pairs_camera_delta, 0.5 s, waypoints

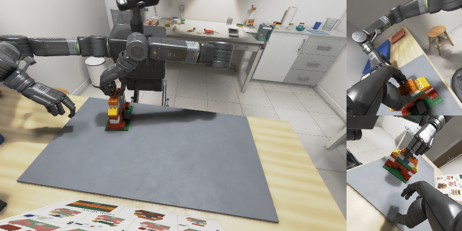R -427 -9 624, -5 74 67, 100 3 4, 45, tips 15 17 124, 24 77 126, 7 77 125, -10 40 66, -21 39 60. L -234 -93 661, -6 74 67, 100 3 7, 25, tips 15 -27 123, 23 -67 124, 6 -67 124, -10 -42 57, -22 -41 51. Base. Camera 525, 5 -74 -68

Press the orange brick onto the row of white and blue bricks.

R: position x=-1 y=+2 z=-1 rotation rx=+0.1 ry=+0.0 rz=+0.0 grip=+1 thumb thumb_x=+0 thumb_y=+0 thumb_z=+0 index index_x=-1 index_y=+0 index_z=+0 middle middle_x=+0 middle_y=+1 middle_z=+0 ring ring_x=+0 ring_y=+0 ring_z=-1 little little_x=+1 little_y=+0 little_z=-1 | L: position x=+0 y=+1 z=-2 rotation rx=+0.6 ry=+0.7 rz=-0.6 grip=+7 thumb thumb_x=+0 thumb_y=+3 thumb_z=+0 index index_x=+0 index_y=-4 index_z=+0 middle middle_x=+0 middle_y=-3 middle_z=+0 ring ring_x=+0 ring_y=+1 ring_z=+1 little little_x=+1 little_y=+1 little_z=+0 | base forward=+0 left=+0 turn_left=+0.0
